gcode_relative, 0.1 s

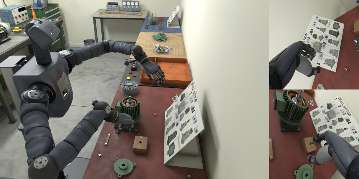R 445 -176 143, 6 -3 -100, 78 63 3, 42, tips 15 18 124, 24 75 125, 6 76 126, -10 40 66, -21 39 60. L 621 132 244, 35 -6 -93, -53 81 -25, 46, tips 15 -16 124, 21 -77 126, 4 -78 125, -13 -78 122, -28 -80 109. Base. Camera 513 -932 873, -1 84 -54, 100 1 -1

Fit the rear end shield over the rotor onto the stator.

T1 G91 G1 X-2.1 Y-20.3 Z-10.4 A-0.1 B-0.2 C1.0 S42.1
